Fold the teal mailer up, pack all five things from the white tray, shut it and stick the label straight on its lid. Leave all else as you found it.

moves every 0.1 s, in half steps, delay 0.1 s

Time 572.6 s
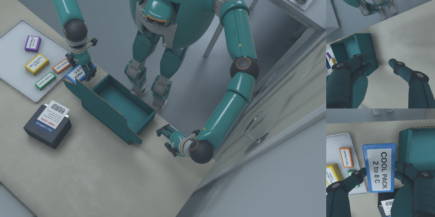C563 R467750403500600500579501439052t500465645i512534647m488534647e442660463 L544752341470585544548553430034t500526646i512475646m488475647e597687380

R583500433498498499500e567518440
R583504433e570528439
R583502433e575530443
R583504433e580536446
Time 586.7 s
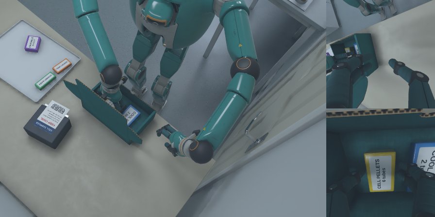C563 R491774383500600500579500439066t500459645i512543647m488540647e463680444 L544752341470585544548553430034t500526646i512475646m488475647e597686380

R500480500
R500454500i500498500
R500424500
R494412506i500498500e491442518
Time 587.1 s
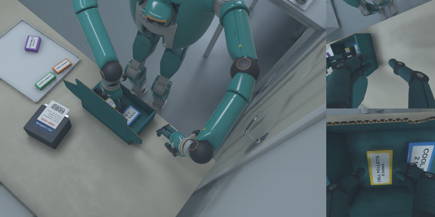C563 R491763383500600500579500439065t500459645i512541647m488540647e462675445 L544752341470585544548553430034t500526646i512475646m488475647e597686380

R483424516500498500500e485444524
R464446532500492500500
R443470552500488500500
R427490566503486499500e430472553
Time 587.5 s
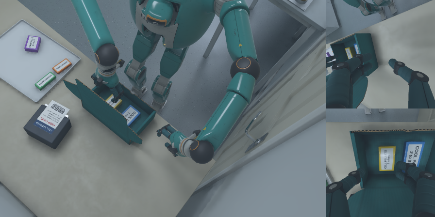C563 R484751390500600499582500443065t500459645i512541647m488540647e454664453 L544752341470585544548553430034t500526646i512475646m488475647e597687380

R422492570503486499500e430474561
R421492569500486500500e434476565
R419496568500484500500
R418500565502482501500
